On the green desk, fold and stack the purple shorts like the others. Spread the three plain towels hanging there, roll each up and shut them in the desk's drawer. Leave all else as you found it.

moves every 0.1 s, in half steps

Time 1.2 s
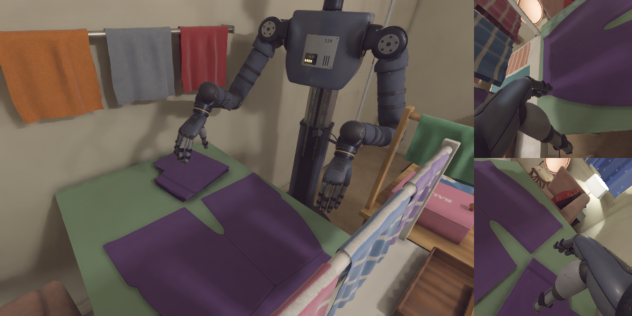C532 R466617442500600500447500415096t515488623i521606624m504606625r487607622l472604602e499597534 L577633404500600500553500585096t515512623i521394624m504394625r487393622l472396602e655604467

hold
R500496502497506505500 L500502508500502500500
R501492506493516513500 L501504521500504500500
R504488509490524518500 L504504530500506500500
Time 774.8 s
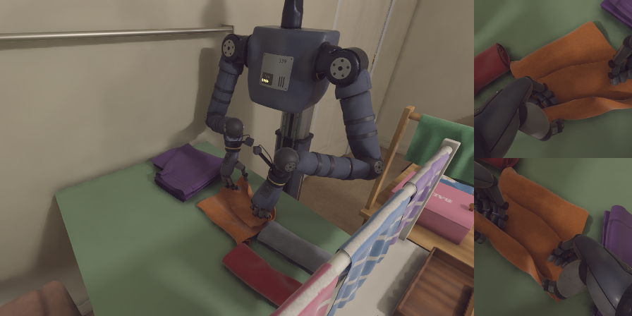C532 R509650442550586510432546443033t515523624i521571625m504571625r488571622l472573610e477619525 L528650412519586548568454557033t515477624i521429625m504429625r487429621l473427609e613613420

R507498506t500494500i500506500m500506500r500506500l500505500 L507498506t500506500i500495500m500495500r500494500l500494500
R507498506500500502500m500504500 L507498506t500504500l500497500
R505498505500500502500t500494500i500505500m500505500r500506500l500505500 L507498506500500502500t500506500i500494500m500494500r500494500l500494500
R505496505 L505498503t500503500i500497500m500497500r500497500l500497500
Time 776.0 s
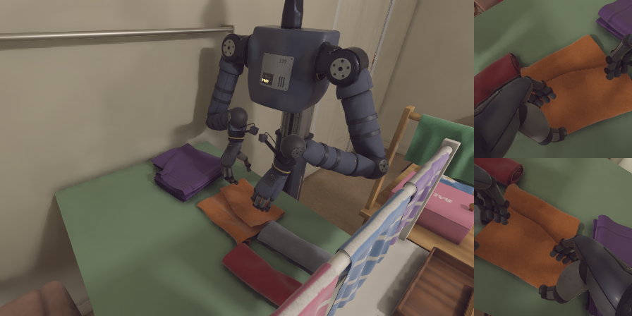C532 R509640441544590505429539441057t515511624i521583625m504583625r488584622l472585610e477619523 L528640412513589543571462559057t515489624i521417625m504417625r487417621l472415609e615611419

R484486482494500507500 L487486485495500505500
R478496479494500509500 L482494481492502506500
R473500475492500508500e480492489 L476500478491500510500
R466500470492500508500 L469502472491500510500
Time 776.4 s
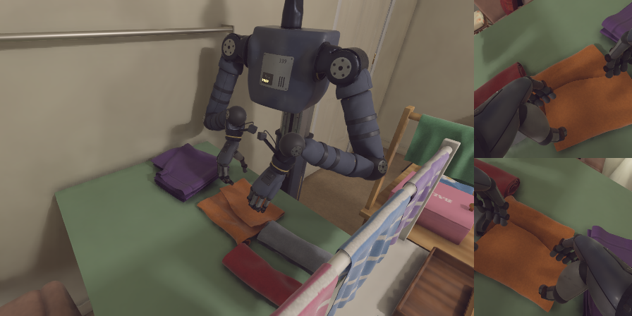C532 R504638436539592501427531439057t515511624i521583625m504583625r488584622l472585610e474618520 L524638408508592538573469561057t515489624i521417625m504417625r487416621l472415609e614612417

R459502462491500510500 L464502467491500510500
R453502456491500510500 L457502462491500510500
R447504453492500508500 L454504457492500508500
R444506448492500508500i500499500m500499500r500499500 L450506452491500510500i500501500m500501500r500501500l500501500
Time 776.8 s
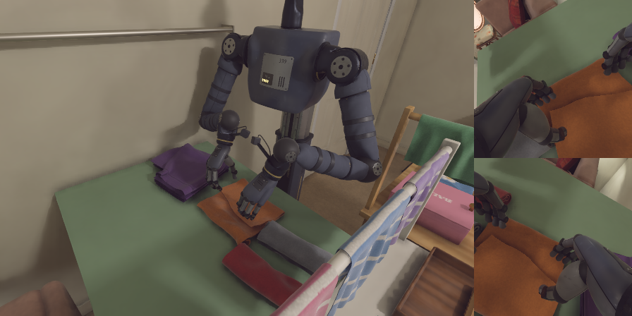C532 R493639427532595495425522437057t515511624i521583625m504583625r488584622l472585610e470616516 L515639399501595532575478562057t515489624i521417625m504417625r487416621l472415609e607612415

R439508445491500510500 L444508448491500510500
R441508445491500510500e475486476 L446508451492500508500
R462504467 L468504470494498507500
L490502491
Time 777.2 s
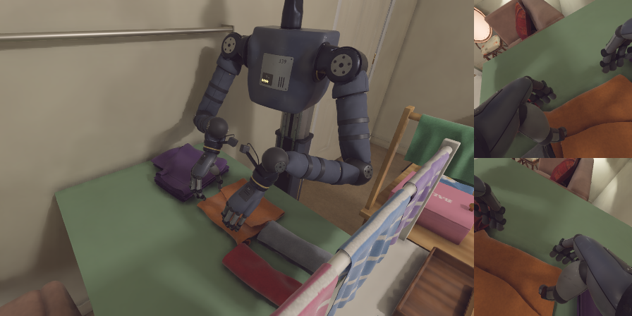C532 R481640416526596491424515436056t515511624i521582625m504582625r488583622l472585610e465614511 L504640389495596527576486563056t515489624i521418625m504418625r487417621l472416609e600613412

R502498500 L502500500500500502500
L503498503
hold
R500502500
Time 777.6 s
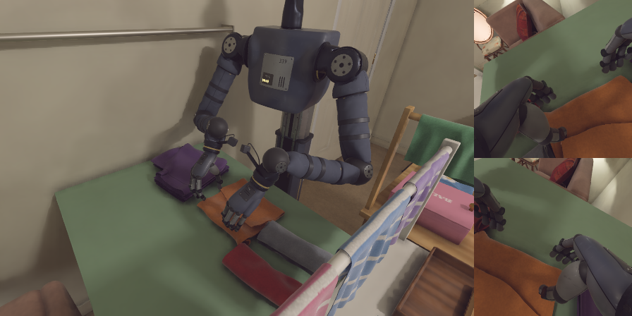C532 R481640416526596491424514436056t515511624i521582625m504582625r488583622l472585610e466614511 L504640389494596527576487563056t515489624i521418625m504418625r487417621l472416609e600613412

hold
hold
R502502502
L500500500
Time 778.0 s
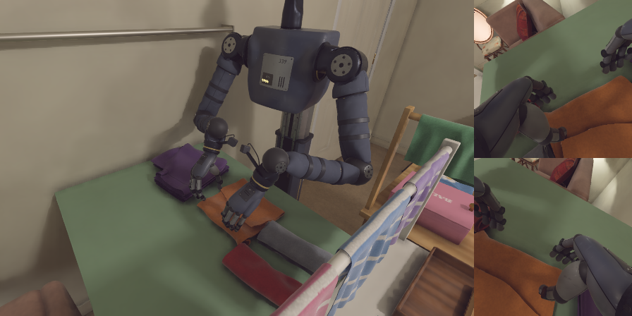C532 R482640416526596491424514436056t515511624i521582625m504582625r488583622l472585610e466614511 L504640389494596527576487563056t515489624i521418625m504418625r487417621l472416609e600613412

hold
hold
hold
R497526497497500503500t500499500i500502500m500502500r500501500l500501500 L500526500498500502500t500501500i500499500m500499500r500499500l500498500
R491550494495500505500t500498500r500502500l500502500 L498550500497500505500t500502500i500498500m500498500r500498500l500497500
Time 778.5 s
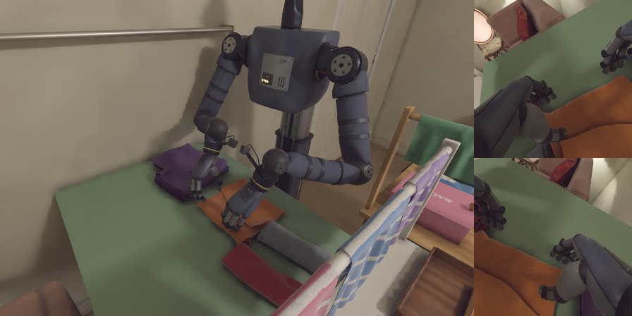C532 R481643416525596490424513436056t515511624i521582625m504582625r488583622l472586610e466614512 L504643389494596526576487563056t515489624i521418625m504418625r487417621l472415609e600613413

R493552494494500507500i500502500m500502500 L500554500494500507500
R495542497494500507500 L500544500495500505500i500498500
R498534500 L500534500m500499500
R498526500500502498500l500499500 L500524500l500501500
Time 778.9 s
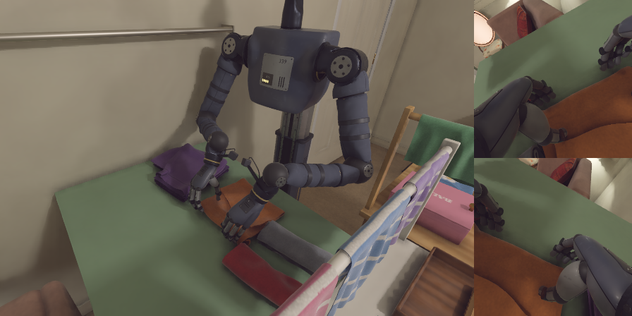C532 R480653415521597487424508436060t515509624i521584625m504584625r488585622l472587610e468615515 L503653389491597524577492564060t515491624i521416625m504416625r487415621l472413609e603614417

R500520498 L500520500502500498500
R500516500502500498500l500500499 L500518500503500497500
R500512500503500497500 L498512500
R498508500t500502500i500499500r500497500l500497500 L500508500502500498500t500499500i500501500r500503500l500503500
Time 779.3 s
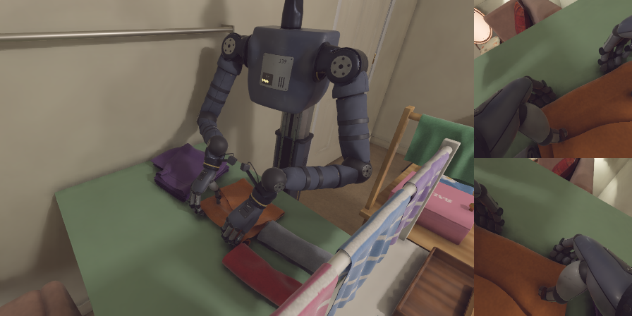C532 R480657415524596488424511436060t515509624i521584625m504584625r488585622l472586609e469616515 L503657389492597525577490563060t515491624i521415625m504416625r487415621l472414609e602615417

R500504500500500498500t500507500i500497500m500499500r500494500l500494500 L502504500503500497500t500494500i500503500m500501500r500506500l500506500
R502502502502500498500t500512500i500494500m500497500 L502500500t500496500i500504500m500503500r500503500l500502500
R503502503t501516499i499491500m500495500r500495500l500496500 L502500502t500496500i500502500m500502500r500504500l500503500
R503502503503500497500m500495500r500495500l500497500 L503500503502500498500t501490500i500505500m500504500r500503500l500503500
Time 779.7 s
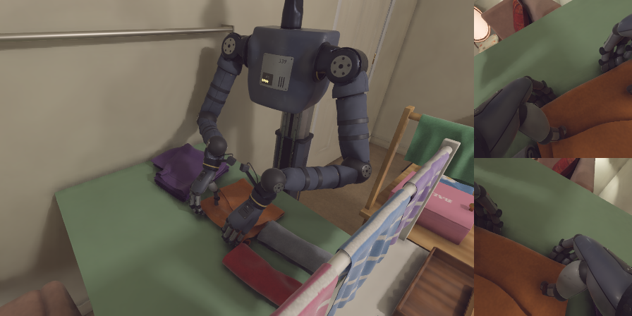C532 R480657415524596489424512437045t516520624i521578625m504581625r488580622l472580609e469616515 L504657389494596526576488563054t515487624i521419625m504417625r487420621l472418610e602615417

R505502503t501514497i500491499m500493499r500494500l500495500 L503500503t501483498i500509499m500505499r500504500
R505502503t500511498i500492499m500492499r500492500l500494500 L503500503500498498500t501483497i500510499m500506499r500503500l500503500
R505502503500500498500t500506499r500493500l500494500e494496501 L503500503500498498500t501486497i500509499m500507499r500506500l500505500
R505500505t499501500m500496500r500494500l500494500e494496501 L503500503502500498500t500491498i500507499m500507499r500507500l500507500
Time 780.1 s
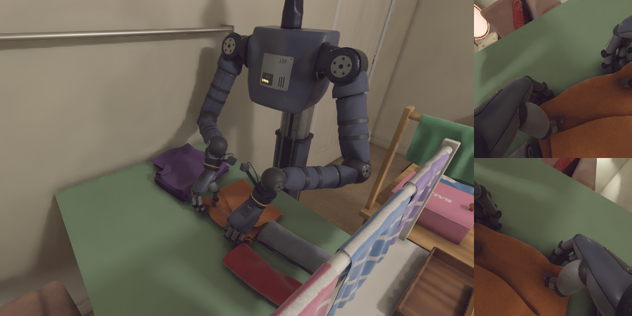C532 R481657415526596490424514437023t516533622i521569624m504573624r488571622l472574609e468615515 L505657390495596527576486564027t516469622i521429624m504424624r487425621l472423610e602615417

R503500505502500498500t499498501m500497500r500495500l500495500e500500502 L503500503t500494499i500506500m500506500r500506500l500506500
Rt499496502i500500501m500499501 L503500503500500498500t500495499i499505499m500505500r500505500l500506500
R504500501498500502500t499495502i500501501r500499500l501500500 L503500503498500502500t500498500i499504500m500504500r500504500
R503498503495500505500t499493502m500499501r500503500l500503500 L503498503495500505500t500500501m500503500r500504500l501504500
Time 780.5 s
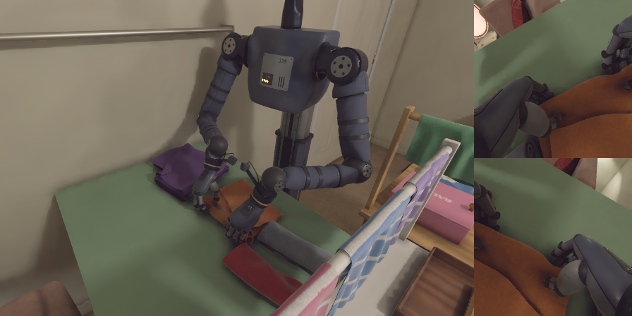C532 R482657416526596490424514437025t515529624i521569625m504571625r488567622l472569609e469615515 L505657390495596527576486564016t516464621i521435624m504431624r487432621l472431610e603615417

R503496505494500507500t500494501l500503500 L505496503494500507500t499502501i500501500r500503500l501503500
R503494503492500508500t500497500i500499500m500497500r500501500l499500500 L503494503494500509500t500500501i500502500m500502500r500503500l500503500
R504494501492500508500t500506499i500497500m500499500r500495500l500495500 L502494502494500509500r500503500l500503500
R502494502494500509500t500512498i500495499m500499499 L502494502492500508500m500502500
